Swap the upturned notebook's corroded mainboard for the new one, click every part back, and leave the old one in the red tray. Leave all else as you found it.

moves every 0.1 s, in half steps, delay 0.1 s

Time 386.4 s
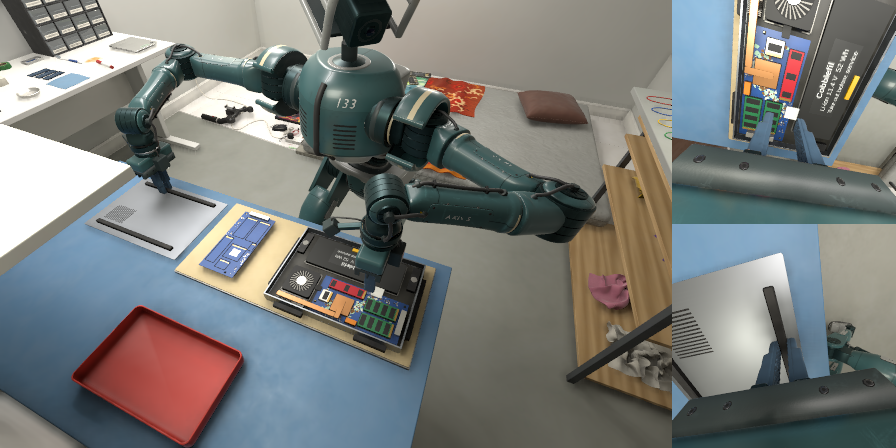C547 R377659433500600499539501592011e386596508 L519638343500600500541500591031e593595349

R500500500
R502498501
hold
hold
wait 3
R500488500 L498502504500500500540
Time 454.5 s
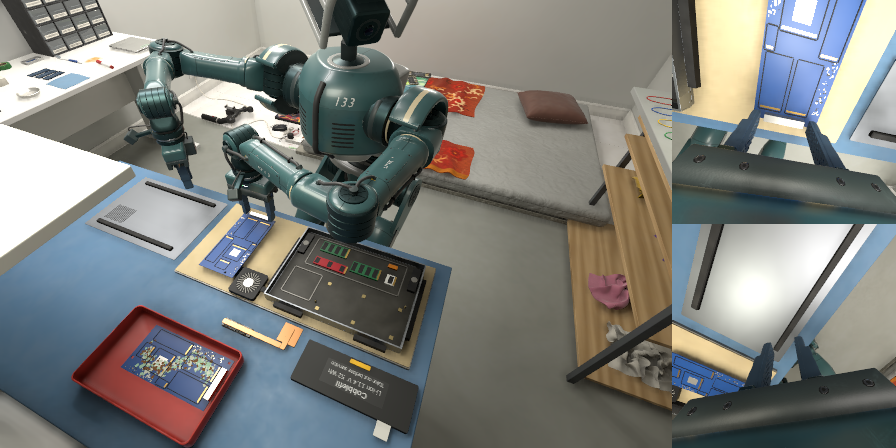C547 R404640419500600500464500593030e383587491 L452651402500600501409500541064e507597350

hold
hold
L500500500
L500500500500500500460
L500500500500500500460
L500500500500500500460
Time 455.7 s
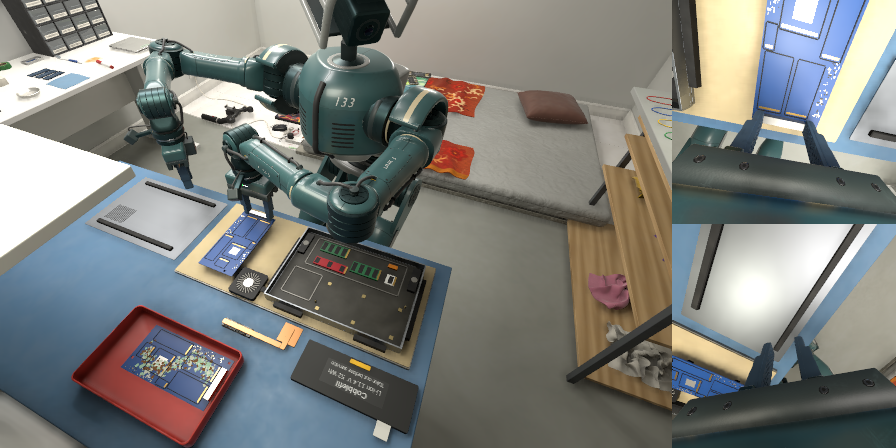C547 R404640419500600500464500593030e383587491 L452649402500600502409500541055e508597350

L535472468500524500500
L543484461498532499500
L552492452498536499500
L560496445500536500500
L566500441500536500500
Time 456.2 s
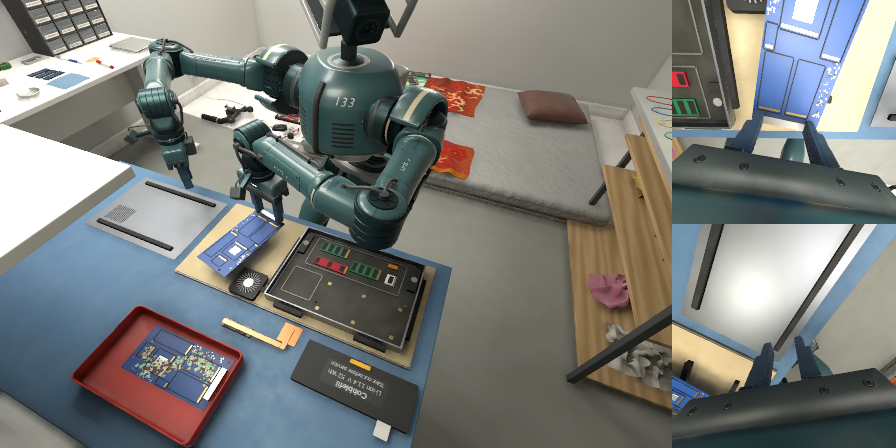C547 R404640419500600500464500593030e383587491 L462643393500600501422500562055e520595344

L571500436500538500500
L571498436498538499500
L571498435498538499500
L571500436500536500500e602498496
L571500436500536500500
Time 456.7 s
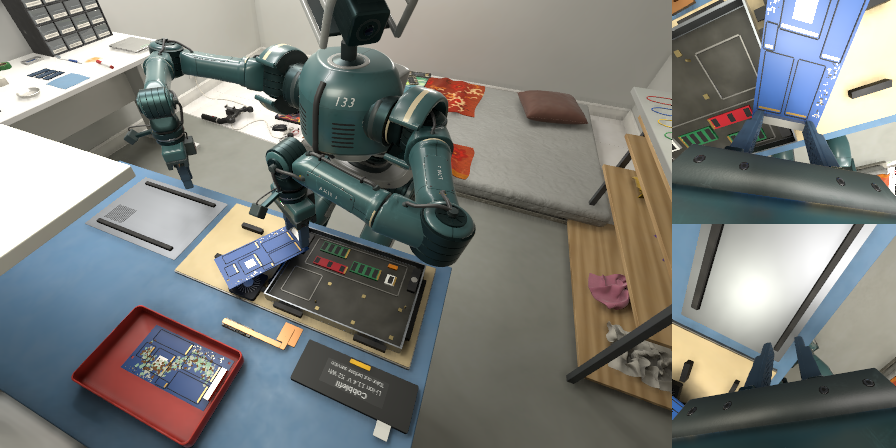C547 R404640419500600500464500593030e383587491 L480643376500600501448499585055e545598338

L571498436498538499500
L571498435498538499500
L571500435500538500500
L571500436500538500500
L571500436498538499500
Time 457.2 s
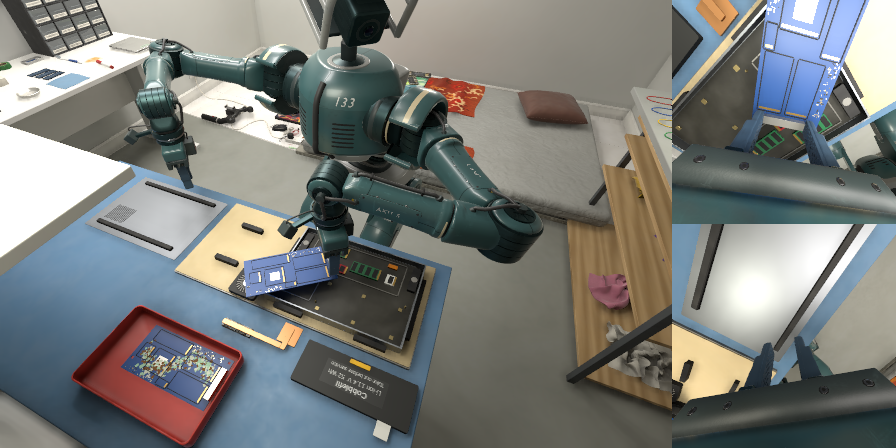C547 R404640419500600500464500593030e383588491 L500643358501600501481499598055e572598341

L571500435498538499500
L571500435500538500500
L569498435499538502500
L567500439497536501500
L562502445498536499500
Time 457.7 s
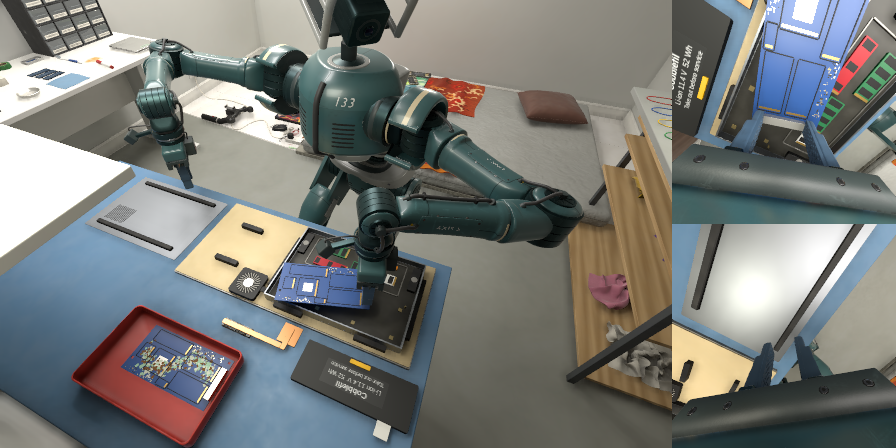C547 R404640419500600500464500593030e383588491 L518643341501600501516499599055e592599350

L551506454500532500500
L541510460500526500500
L532516471498516499500
L520520481
L511514492
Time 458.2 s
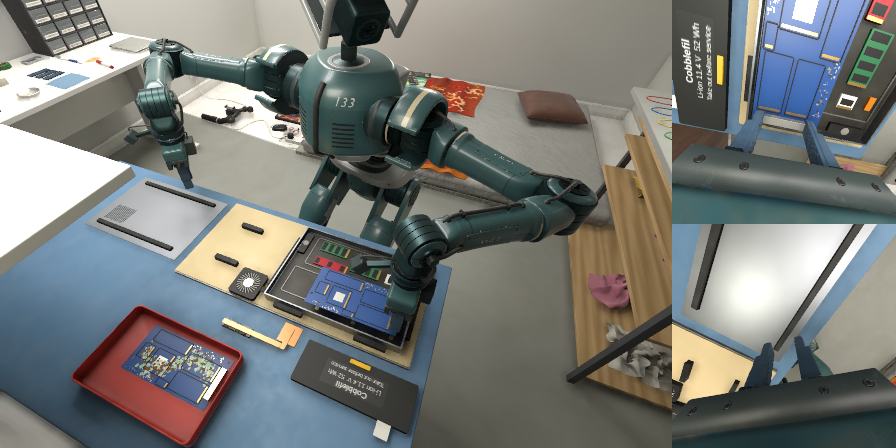C547 R404640419500600500464500593030e383588491 L532646328501600500541500591055e601599357

hold
hold
L498500499501500503500
hold
hold
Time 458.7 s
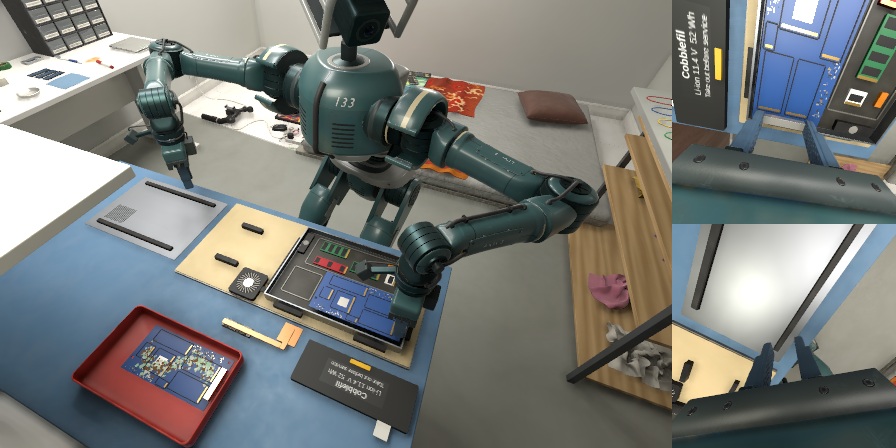C547 R404640419500600500464500593030e383588491 L532648328501600500541500591055e601599357

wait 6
L499502502
L499506502
L499508502
L500508500
L500508500
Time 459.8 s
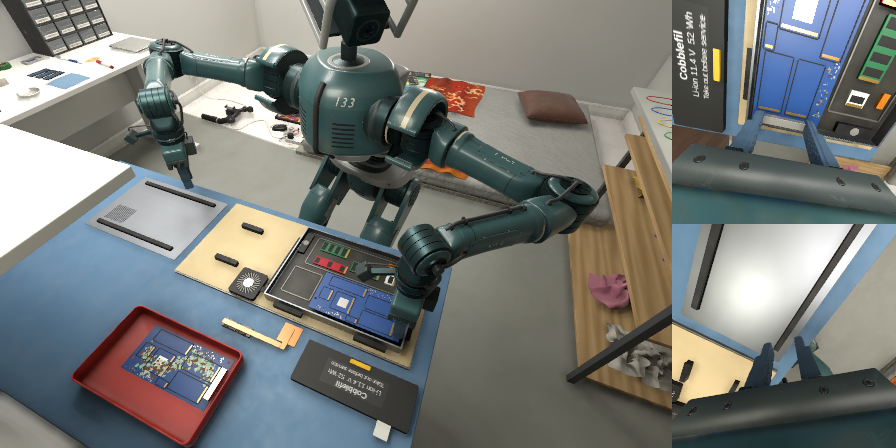C547 R404640419500600500464500593030e383588491 L532649328501600500541500591055e601599357

L500510500
L499510502
L500510500
L500506500
hold
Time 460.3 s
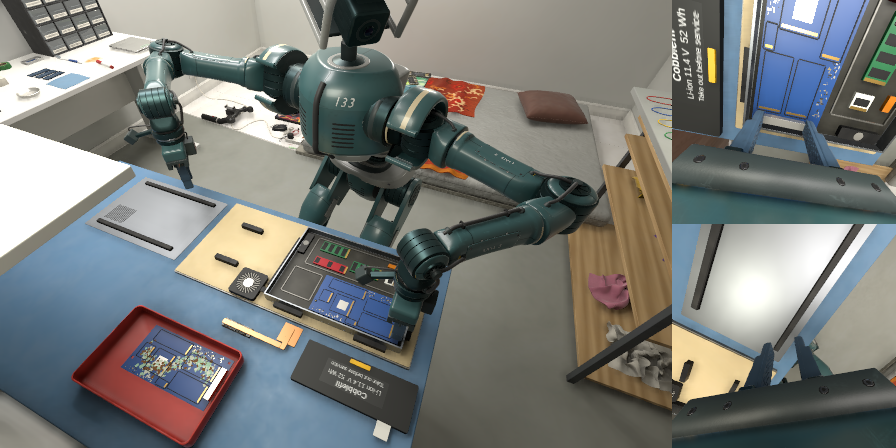C547 R404640419500600500464500593030e383588491 L532652328500600500541500591055e602600357

hold
L500500500500500500510
L500500500500500500509
hold
hold
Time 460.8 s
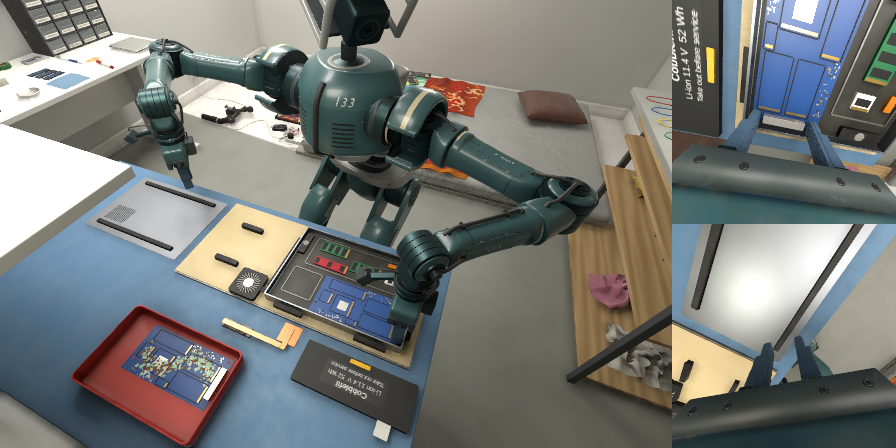C547 R404640419500600500464500593030e383588491 L532652328500600500541500591064e602600357

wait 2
L500488500
L497476501500500500510
L480470508
L458472513
L432480521e450496460
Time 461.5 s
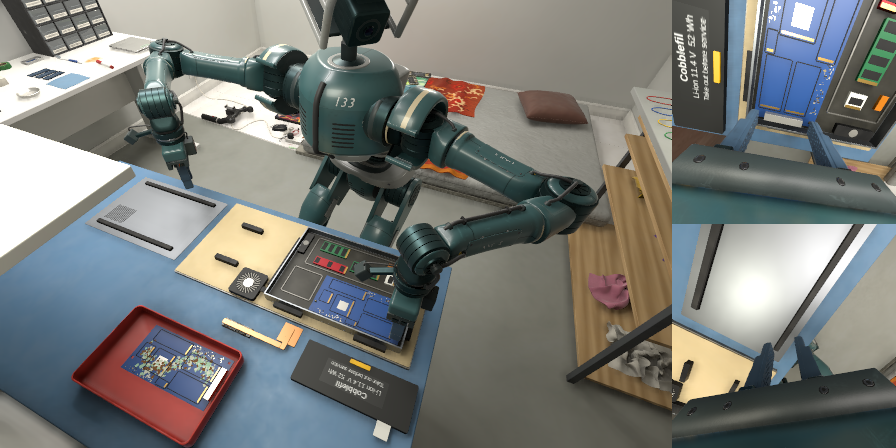C547 R404640419500600500464500593030e383588491 L531648328500600500541500591073e601600357

L411488528e430496451
L400494532e418498449
L398498533e412500453
L396500532
L396500532
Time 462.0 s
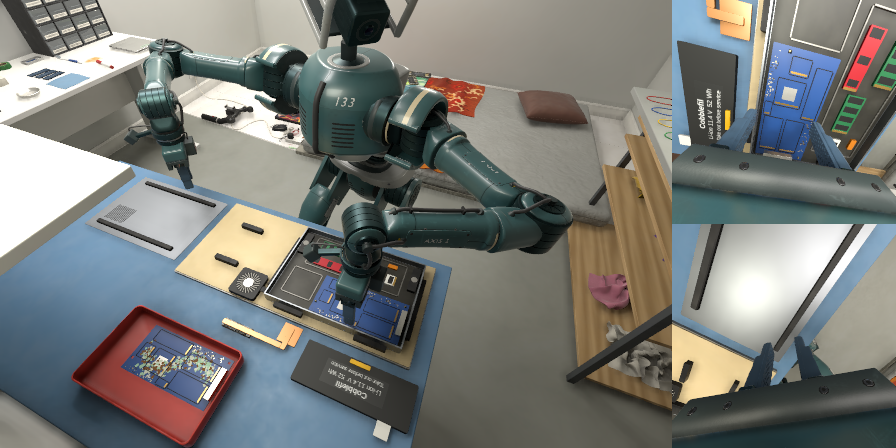C547 R404640419500600500464500593030e383587491 L508645336501600500541500591074e582599345

L398500533
L399500534
L398500533e398494486
L398500531
L398500531
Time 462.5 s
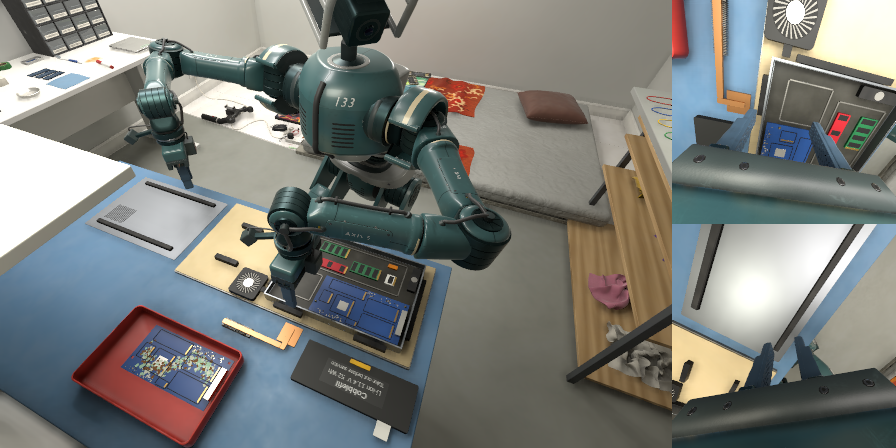C547 R404640419500600500464500593030e383588491 L480645345501600501541499591074e554599338

L400504532
L408516529497500501500
L422526524
L450532516
L479532507
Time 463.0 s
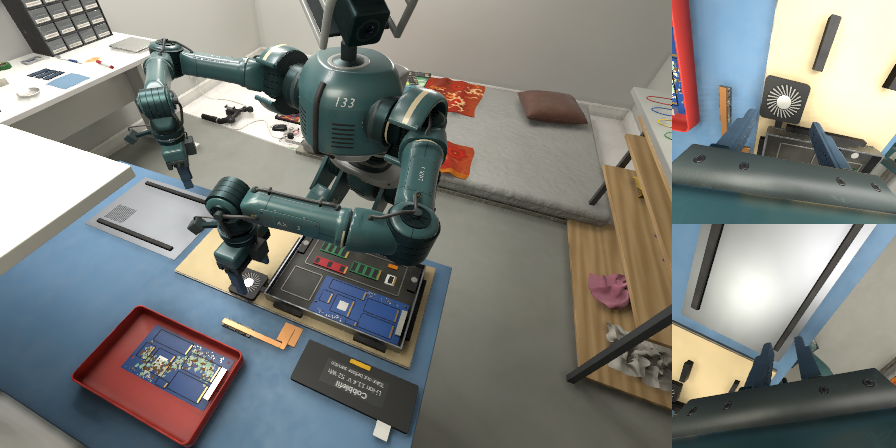C547 R404640419500600500464500593030e383588491 L455648353501600500541500591074e529600341

L496520500
L498506499
hold
hold
L502502496
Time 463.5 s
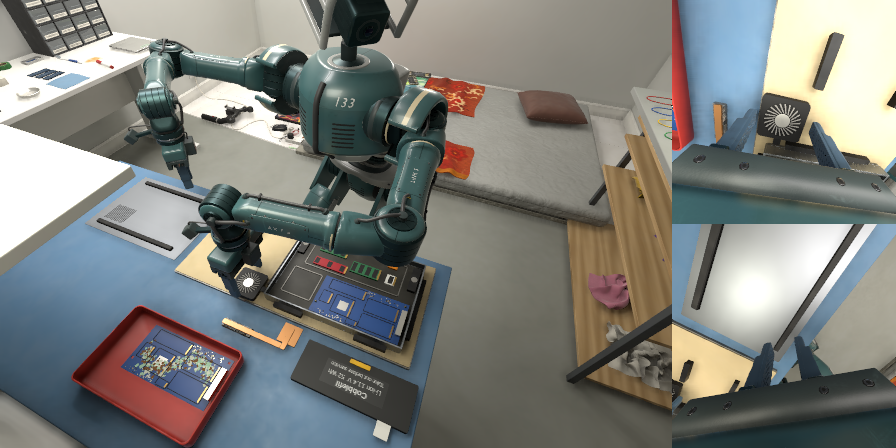C547 R404640419500600500464500593030e383588491 L452652354500600500541500591074e526602341

L503506495
L502512496503500499500
L501514498
L500512500500500500500
L500510500
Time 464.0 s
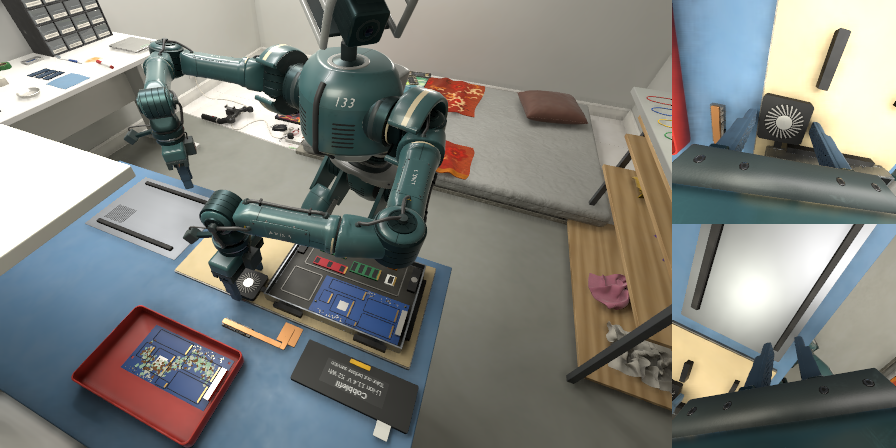C547 R404640419500600500464500593030e383588491 L452654354501600501541499591074e526604341

hold
hold
hold
L500500500500500500460
L500500500500500500460
L500500500500500500460
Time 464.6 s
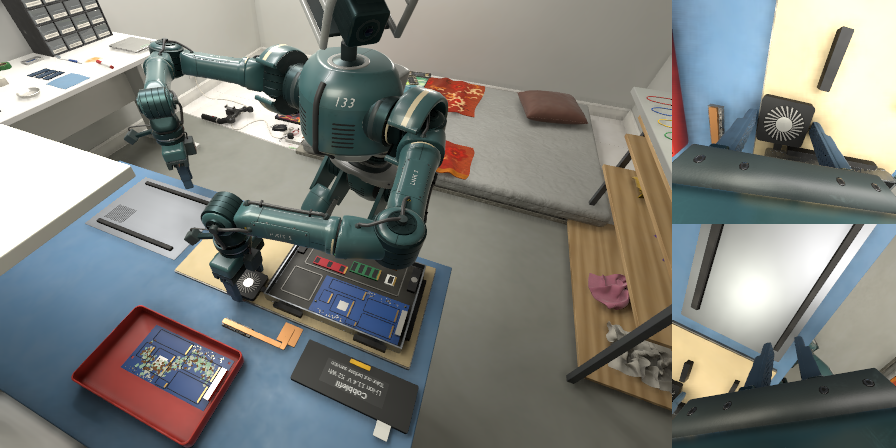C547 R404640419500600500464500593030e383588491 L452655354500600501541499591072e526604341

L500500500500500500490
L500494500500500500490e503492499
L500486500500500500490e503488499
L503474499e505482498
L506462501
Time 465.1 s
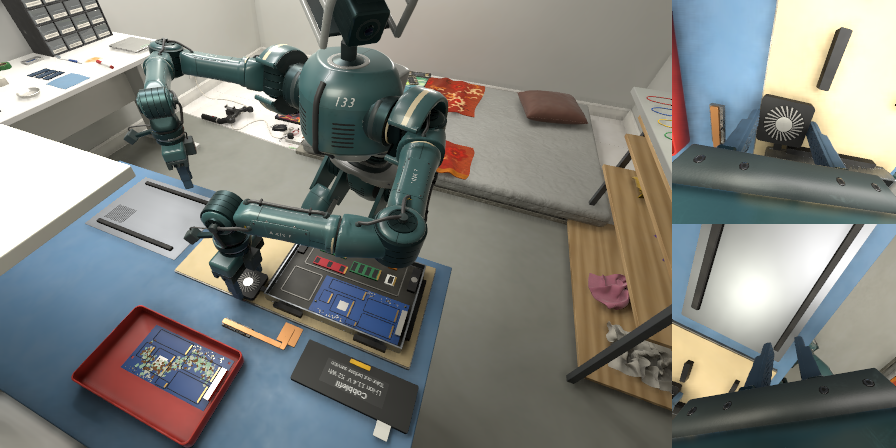C547 R404640419500600500464500593030e383587491 L452654354500600501541499591065e526603341

L526460501
L555470500
L580482501
L593494500
L590504501
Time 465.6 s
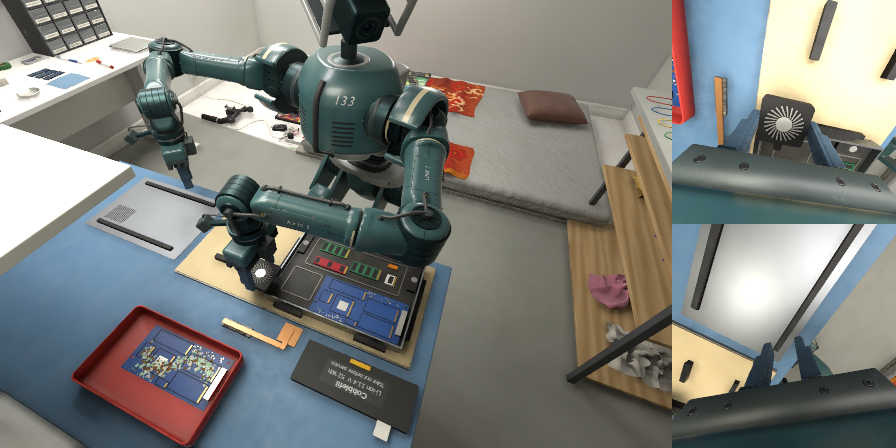C547 R404640419500600500464500593030e383587491 L463646353500600500541500591065e537599339

L578510500
L558516499
L535522501
L517520502
hold
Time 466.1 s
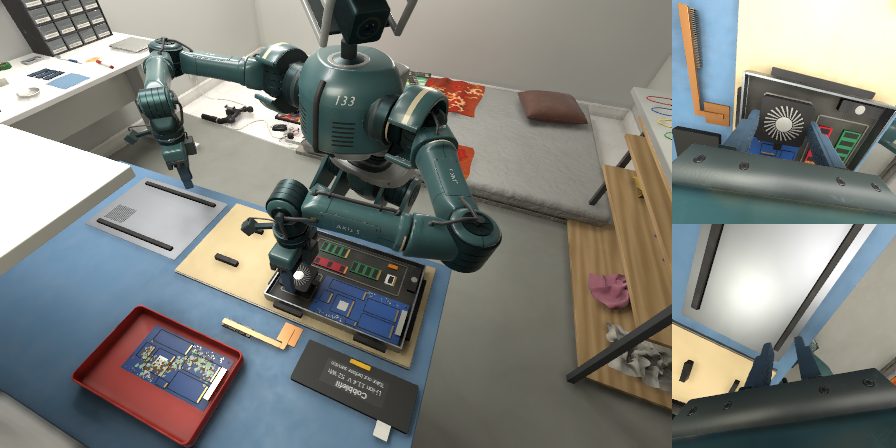C547 R404640419500600500464500593030e383587491 L481649353500600500541500591065e555602338

hold
hold
L501500498
L502502496
L502504496
L501506498
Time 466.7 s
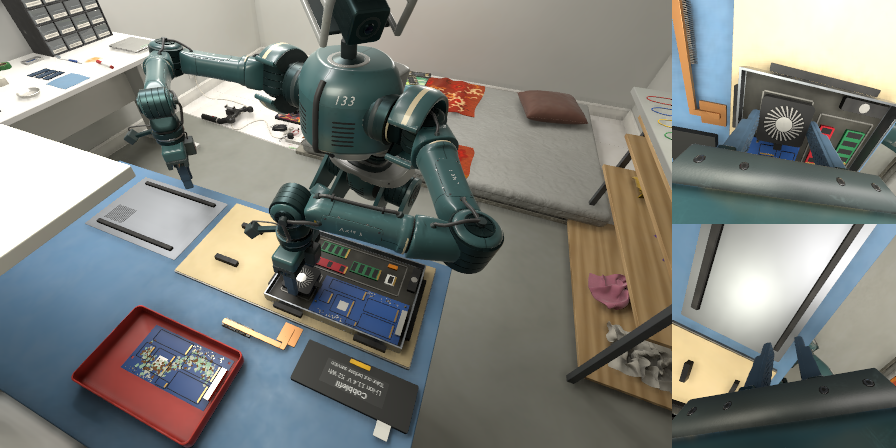C547 R404640419500600500464500593030e383587491 L482650353501600500541500591065e555602338

L500508500
L502510501
L502510501
L500508500
L501510498
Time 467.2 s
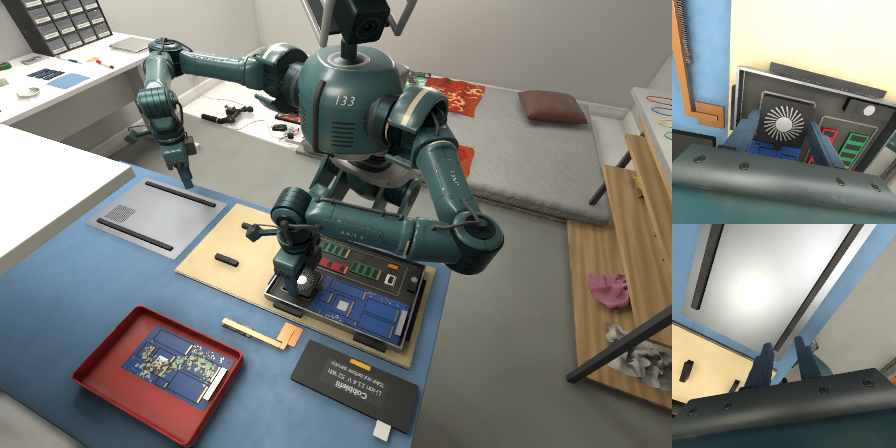C547 R404640419500600500464500593030e383587491 L482652353500600500541500591065e556603338

L501514498
L501518498
L503522499
L503524499
L503522499
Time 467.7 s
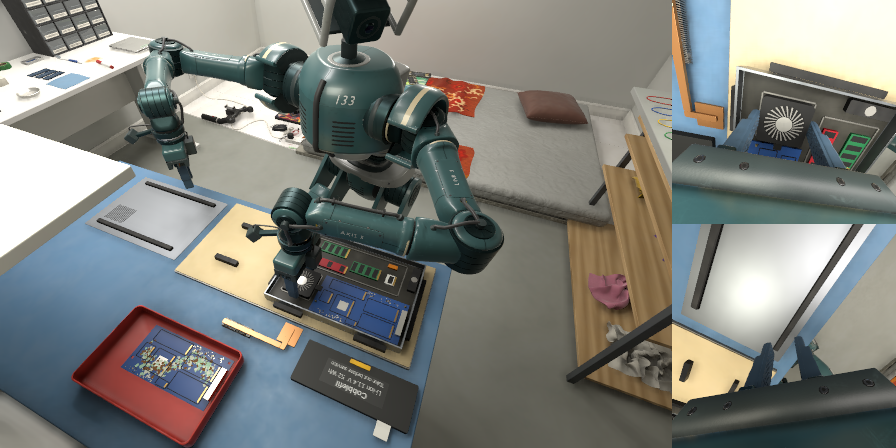C547 R404640419500600500464500593030e383587491 L482653353500600500541500591065e556603338

hold
hold
L503514499500500500510
L503506499500500500509
L502504501
hold
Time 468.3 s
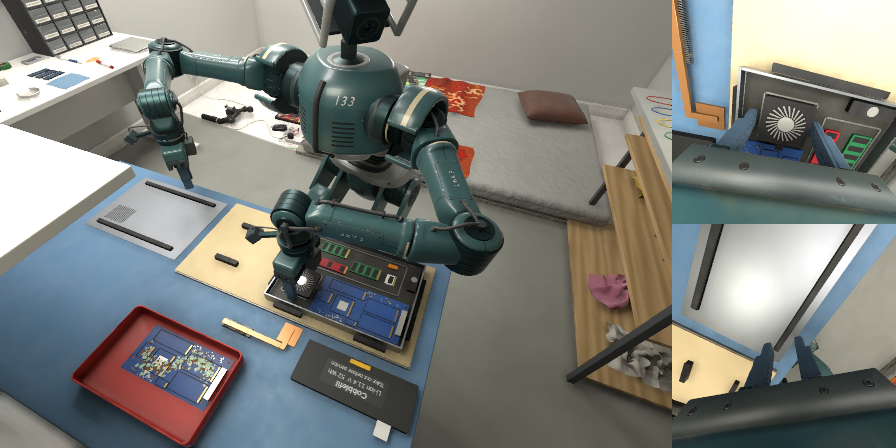C547 R404640419500600500464500593030e383587491 L482653353500600501541499591074e556604338

hold
hold
hold
hold
L500488500
L502478501
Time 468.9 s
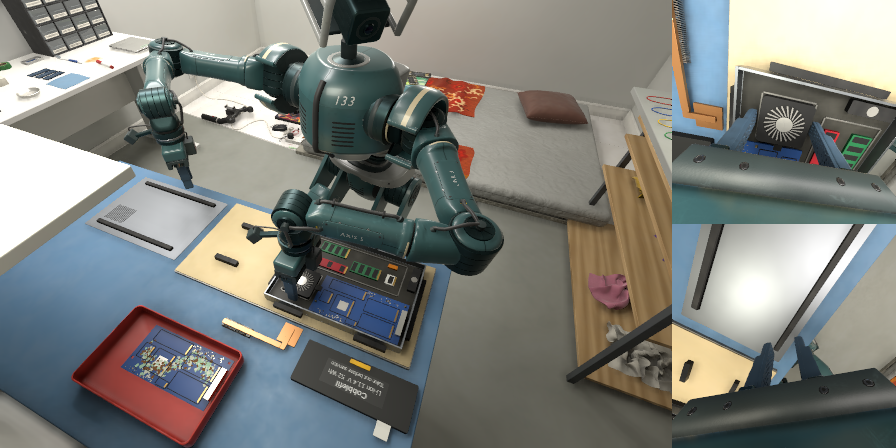C547 R404640419500600500464500593030e383587491 L482653353500600500541500591074e556604338

L517472502
L535472501500500500460
L564480502500500500460e567484508
L588490502500500500460
L598496503
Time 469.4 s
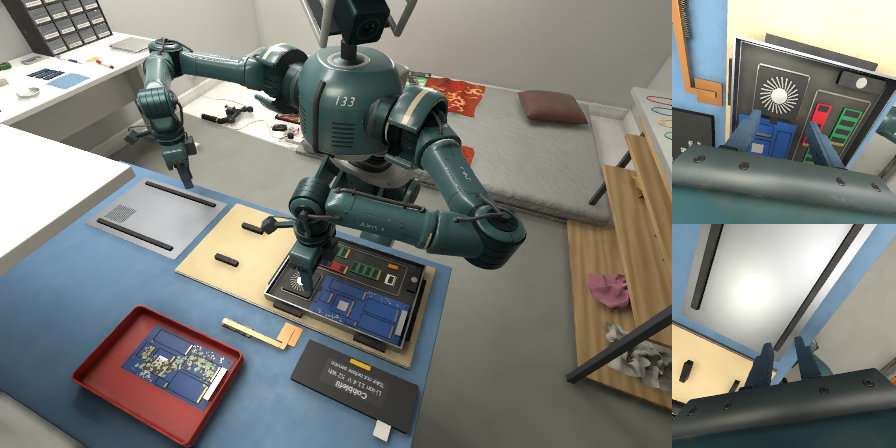C547 R404640419500600500464500593030e383587491 L492647353500600500541500591059e564601339

L603498503503500499500
L605502504
L605502504
L595504501500500500500
L581510501
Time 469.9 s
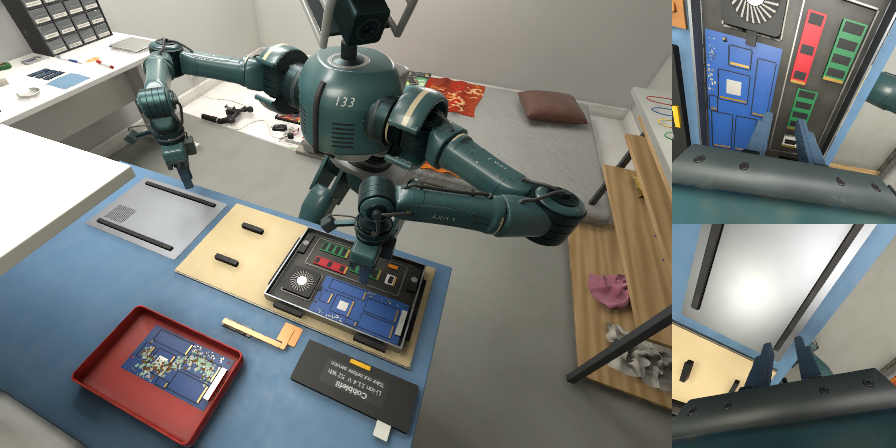C547 R404640419500600500464500593030e383587491 L520647354500600500541500591032e593599350

L559516502
L535518501
L516512499
hold
hold
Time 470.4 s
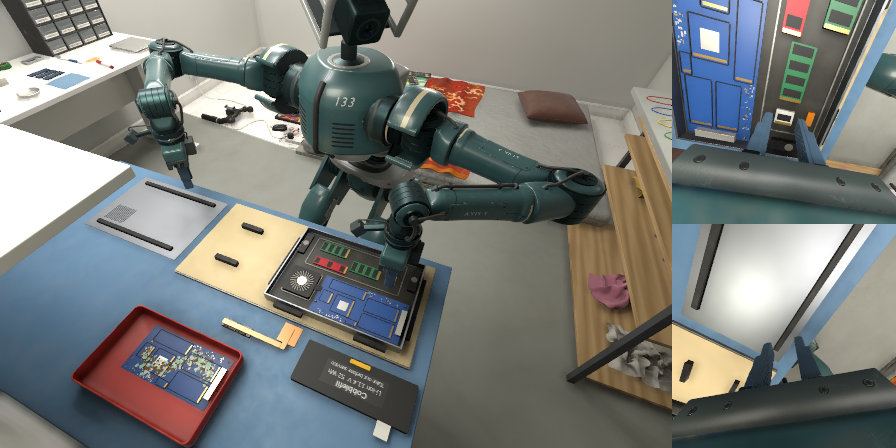C547 R404640419500600500464500593030e383587491 L531650354500600500541500591032e606598362

hold
L497508501
L497514501499500497500
L500516500
L500514500
hold
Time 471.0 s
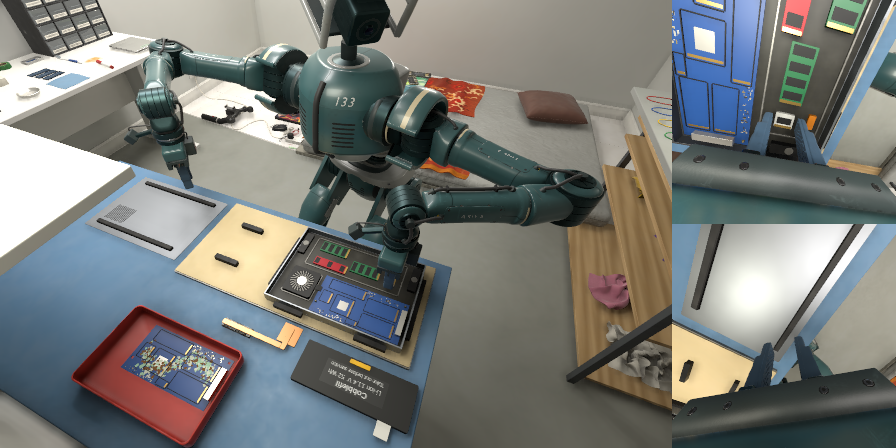C547 R404640419500600500464500593030e383587491 L531653354501600500541499591032e605599361

hold
hold
L500500500500500500468
hold
hold
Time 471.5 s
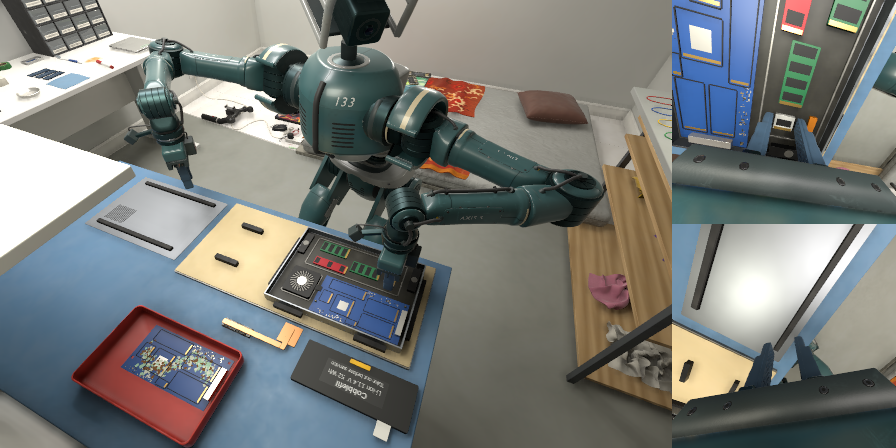C547 R404640419500600500464500593030e383587491 L531653354501600500541499591027e605599361

hold
L500494500
L500484500
L490476497
L470472492
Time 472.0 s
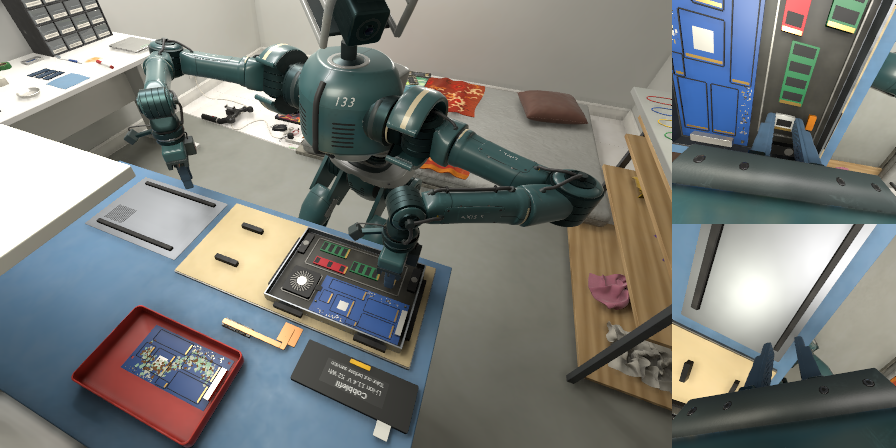C547 R404640419500600500464500593030e383587491 L531652354501600500541500591025e605599361

L448476484
L425484477
L410494475e412504438
L407498473e411500446
L411502473
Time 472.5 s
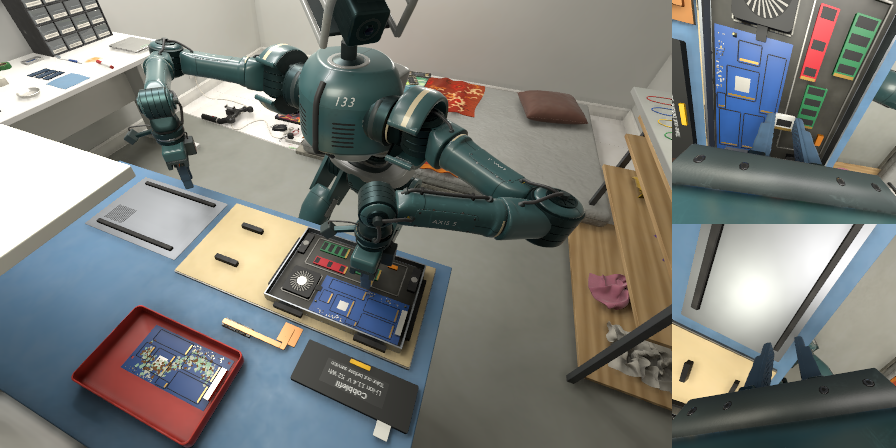C547 R404640419500600500464500593030e383587491 L515647349502600501541499591025e590600349

L418506476
L435512482
L457514488
L479514492
L493508497
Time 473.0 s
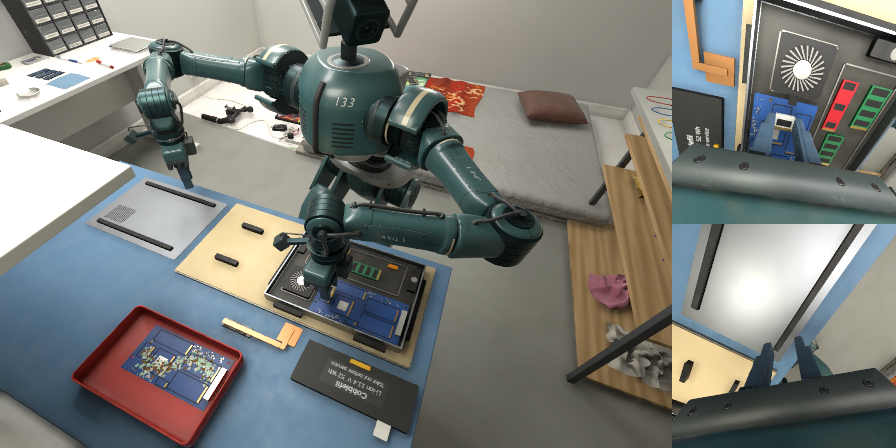C547 R404640419500600500464500593030e383587491 L496649344501600500541499591025e571601340

hold
hold
L502502501499500502500
L503506499
L501508498
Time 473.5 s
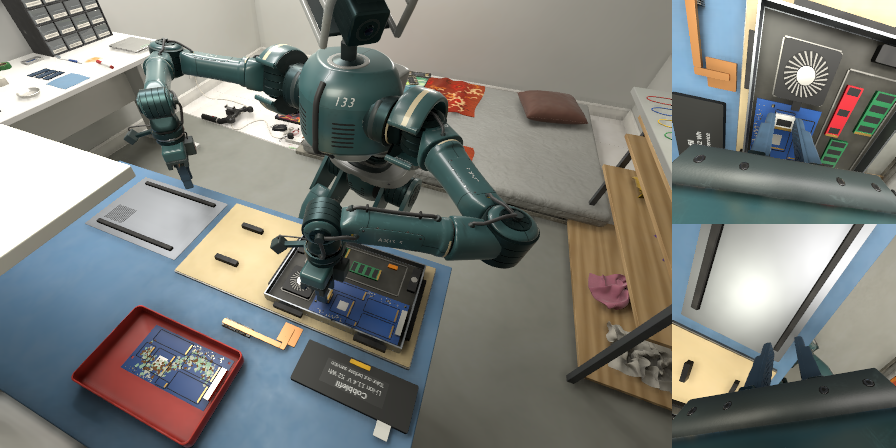C547 R404640419500600500464500593030e383587491 L495650344500600500541500591025e570602340

L500510500
L500510500
L500508500
L500508500
L500508500
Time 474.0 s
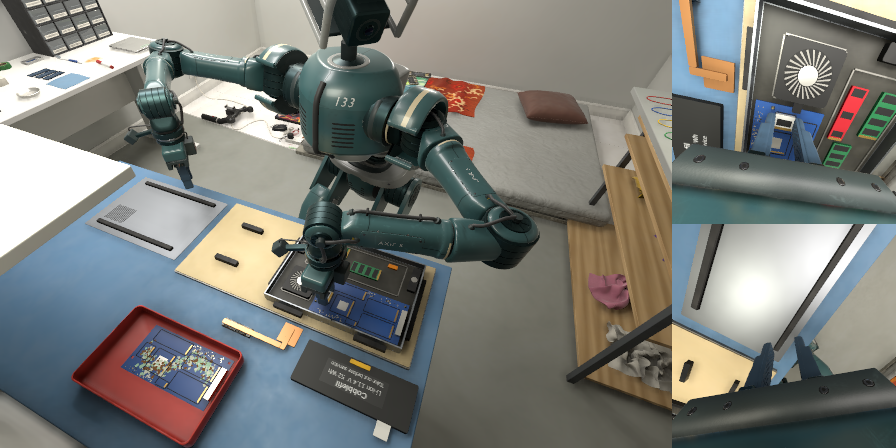C547 R404640419500600500464500593030e383587491 L495652344500600500541500591025e571603341

L500512500
L500514500
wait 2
L500508500500500500510
L500504500500500500507
L501502503
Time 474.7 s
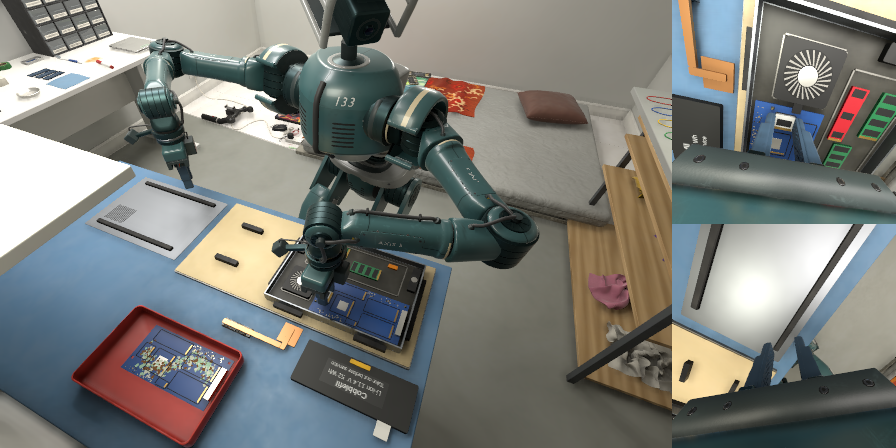C547 R404640419500600500464500593030e383588491 L495652343500600499541500591029e571603341

hold
L502502501
hold
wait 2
L502492501
L503480504500500500504
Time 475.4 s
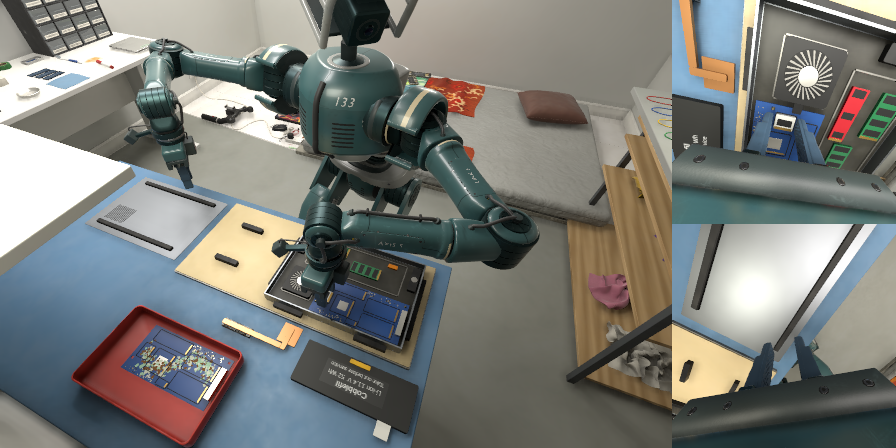C547 R404640419500600500464500593030e383587491 L495652344500600500541500591032e571603341

L514472511
L531474524
L553482541
L569492555
L574502558
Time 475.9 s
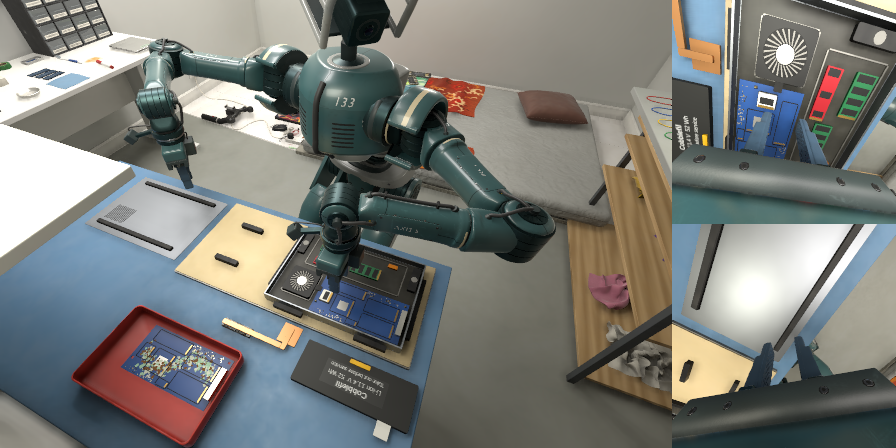C547 R404640419500600500464500593030e383587491 L504647350500600499541501591036e577601343

L566510552503500499500
L547516536
L529518523
L513514511
hold
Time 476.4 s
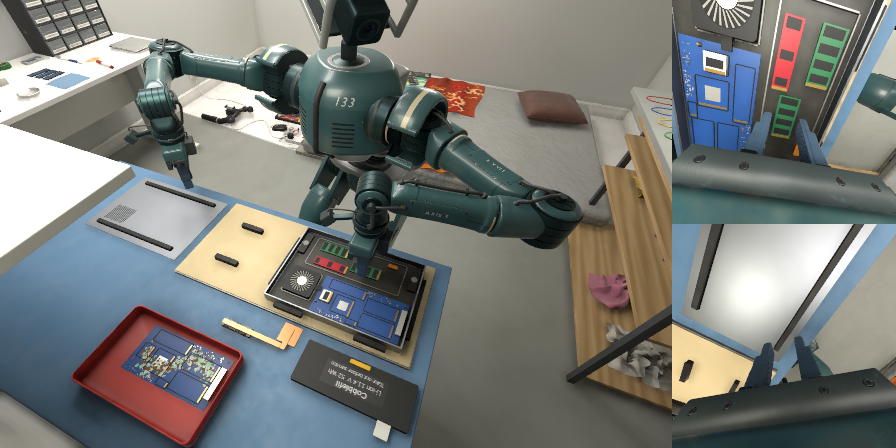C547 R404640419500600500464500593030e383587491 L517650360500600500541500591036e592601350

hold
hold
L501506498
L501514498498500499500
L500518500
L499514502
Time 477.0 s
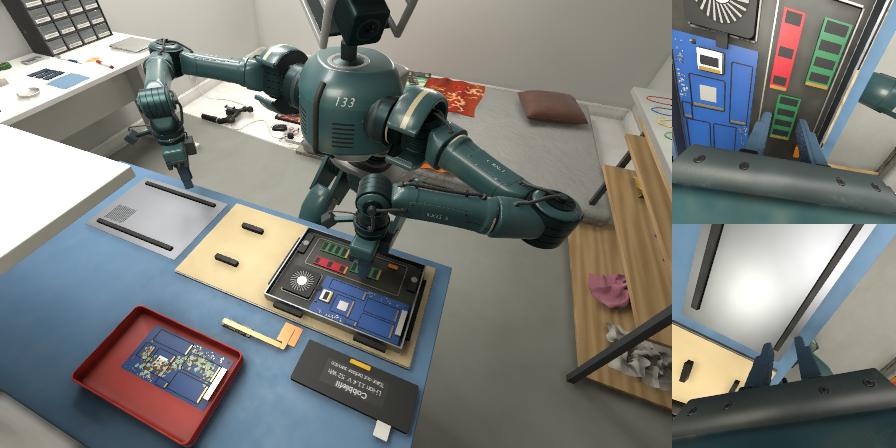C547 R404640419500600500464500593030e383587491 L518652360501600500541500591036e592601350

L500508500
hold
hold
hold
L500500500500500500465
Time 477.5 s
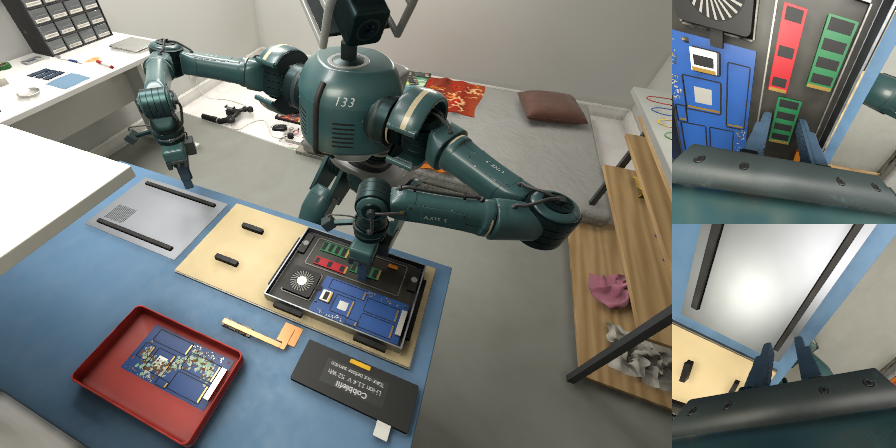C547 R404640419500600500464500593030e383587491 L517654360501600499541500591036e592602350

hold
hold
hold
L500494500
L500484500
L503474490
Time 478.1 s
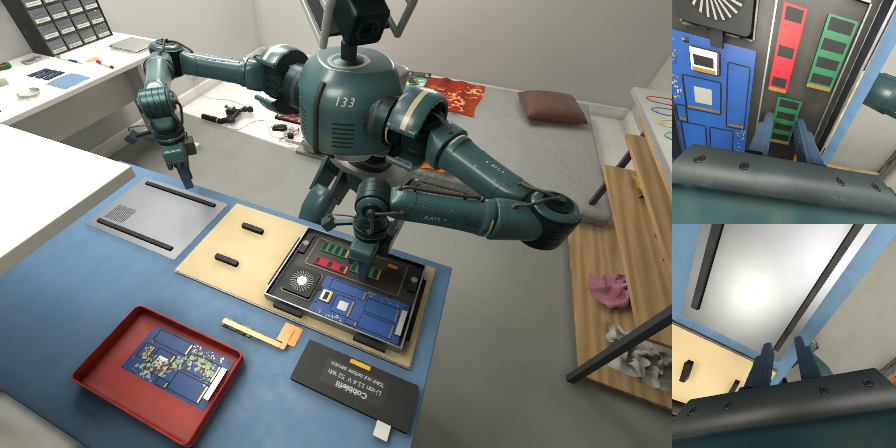C547 R404640419500600500464500593030e383587491 L517653360501600500541500591029e592602350

L507470472
L514476449
L520486425
L523496416
L523504420
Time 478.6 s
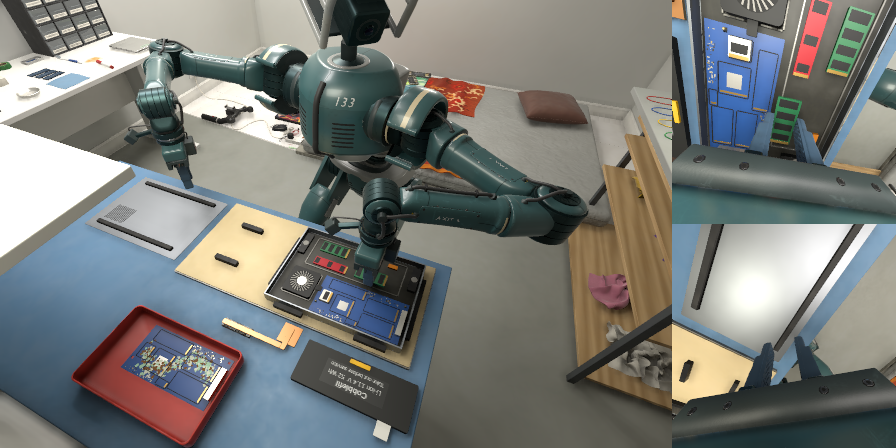C547 R404640419500600500464500593030e383587491 L520647350501600500541500591029e595600352

L518510435
L511514459e502496501
L506514478e504494500
L502508492
hold
